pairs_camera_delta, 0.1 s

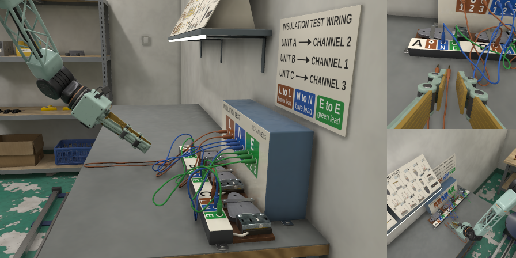R -170 51 1134, 78 59 20, 5 26 -96, 21. Base. Camera 404, 1 -97 -24

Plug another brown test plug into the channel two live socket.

position x=+12 y=+19 z=+9 rotation rx=-1.0 ry=-2.3 rz=-1.3
